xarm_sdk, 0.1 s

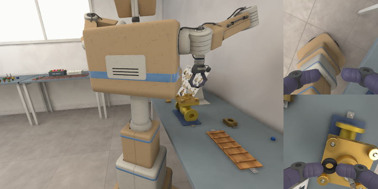R 275 -279 224, 0 0 -100, -66 75 0, 15, tips 0 -18 130, 0 14 131. L 327 250 317, 0 0 -100, 84 -54 0, 25, tips 0 21 130, 0 -20 131. Base. Camera -650 -309 504, 86 38 -34, 39 -92 -5
right.set_servo_cartesian([275.3, -279.1, 224.0, -179.8, -0.2, -138.5])
right.set_gripper_position(101)
right.move_thumb(0.0, -17.6, 129.9)
right.move_index(0.0, 14.0, 130.5)
left.set_servo_cartesian([326.6, 250.2, 316.6, -179.8, 0.2, 57.4])
left.set_gripper_position(170)
left.move_thumb(0.0, 21.4, 130.3)
left.move_index(0.0, -20.4, 130.6)
base.move(0.0, 0.0, 0.0)

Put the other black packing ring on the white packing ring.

right.set_servo_cartesian([280.8, -239.8, 250.9, -180.3, -0.1, -138.5])
right.set_gripper_position(1)
right.move_thumb(0.0, -11.7, 126.9)
right.move_index(0.0, 4.7, 125.9)
left.set_servo_cartesian([326.7, 250.2, 317.0, -179.8, 0.2, 57.4])
left.set_gripper_position(171)
left.move_thumb(0.0, 21.9, 130.3)
left.move_index(0.0, -19.8, 130.4)
base.move(0.0, -0.1, 0.0)
